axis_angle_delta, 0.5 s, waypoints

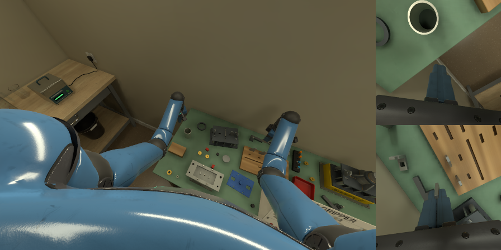R 581 -358 152, 1 -1 -100, -90 44 -1, 5. L 592 216 118, 0 0 -100, -50 86 0, 0. Base. Camera 97 19 902, 51 14 -85, 27 -96 0

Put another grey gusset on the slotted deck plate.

right position: 5.2 12.9 1.2; rotation: 0.03 -0.02 -1.00 30.8; gripper: 0.0
left position: 0.0 0.0 0.0
base: 0.0 0.0 0.0
